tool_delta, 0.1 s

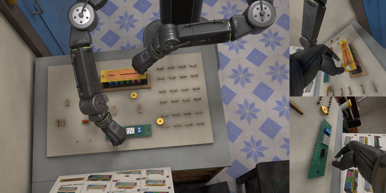R -179 1318 273, -17 92 -35, 90 0 -43, 3, tips 13 29 104, 13 51 105, 5 38 52, -8 35 47, -18 34 43. L -76 1213 529, -1 100 -1, 94 2 33, 13, tips 12 -21 105, 13 -57 105, 6 -37 62, -8 -34 55, -18 -32 50. Base. Camera 1364, -5 95 32, 100 6 0

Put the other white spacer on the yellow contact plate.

R510485472500500500497t502511496i502490497m500500500r500499501l500500500 L500500500500500500499t500500500i500500500m500500500r500500499l500500500 B500500500
